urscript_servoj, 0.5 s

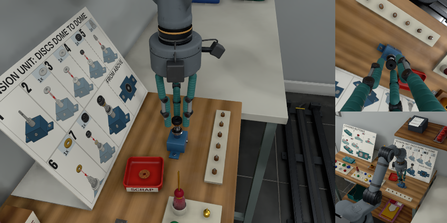R joints 21 -22 39 95 -14 53 -85, 610 -48 91, 1 0 -100, -95 31 -1, 32. Torso joints 796. Camera 494 448 529, 21 -74 -63, -97 -23 -4
servoj([0.3589, -0.3771, 0.6863, 1.6564, -0.2439, 0.9232, -1.4798])
rq_move(192)
set_torso([0.796])

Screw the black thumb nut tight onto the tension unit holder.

servoj([0.3429, -0.3550, 0.6827, 1.6631, -0.2430, 0.9184, -1.3712])
rq_move(220)
